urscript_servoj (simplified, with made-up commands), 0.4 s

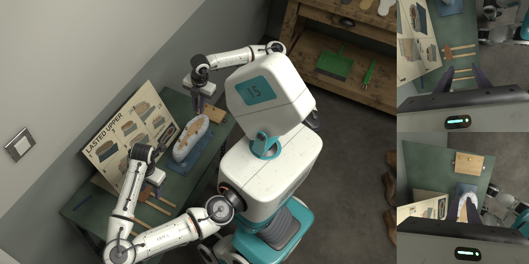R joints 106 29 -94 93 -76 93 -41, 471 -112 166, 0 1 -100, -96 -26 -1, 21. L joints 105 74 -85 131 106 -101 -17, 320 293 167, 0 -1 -100, -97 -25 0, 56. Torso joints 305. Base. Camera -216 607 1359, 41 -43 -81, -71 -70 1
right: servoj([1.8461, 0.5042, -1.6408, 1.6212, -1.3286, 1.6153, -0.7219])
right: rq_move(213)
left: servoj([1.8390, 1.2957, -1.4901, 2.2821, 1.8533, -1.7687, -0.2943])
left: rq_move(144)
set_torso([0.305])
set_base([0.000, 0.000, 0.0000])

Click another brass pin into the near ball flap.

right: servoj([1.8353, 0.7167, -1.6848, 1.6222, -1.3701, 1.6199, -0.9374])
left: servoj([1.8389, 1.2943, -1.4905, 2.2816, 1.8526, -1.7692, -0.2933])
